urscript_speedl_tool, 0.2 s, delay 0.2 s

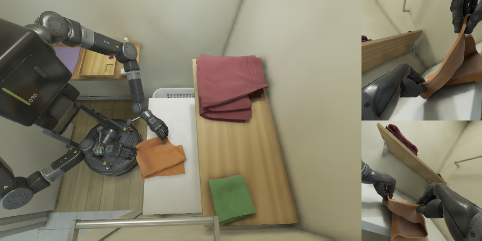R -221 875 195, 79 61 -6, 60 -79 -9, 0, tips 16 39 126, 21 55 126, 4 50 126, -12 48 122, -28 49 109. L -80 938 282, 49 70 -53, -47 72 52, 0, tips 15 -39 126, 22 -52 126, 3 -51 126, -13 -47 122, -27 -49 109. Base. Camera 987, 2 92 39, 100 -3 0

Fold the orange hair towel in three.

speedl(in_tool([-0.029, 0.049, -0.001, 0.06, -0.19, 0.15]), a=5) # right
rq_move(255) # right
set_thumb([0.000, 0.000, 0.000]) # right
set_index([0.000, 0.000, 0.000]) # right
set_middle([0.000, 0.000, 0.000]) # right
set_ring([0.000, 0.000, 0.000]) # right
set_little([0.000, 0.000, 0.000]) # right
speedl(in_tool([-0.009, -0.103, -0.009, 0.02, 0.09, 0.04]), a=5) # left
rq_move(255) # left
set_thumb([0.000, 0.000, 0.000]) # left
set_index([0.000, 0.000, 0.000]) # left
set_middle([0.000, 0.000, 0.000]) # left
set_ring([0.000, 0.000, 0.000]) # left
set_little([0.000, 0.000, 0.000]) # left
set_base([0.000, 0.000, 0.00])
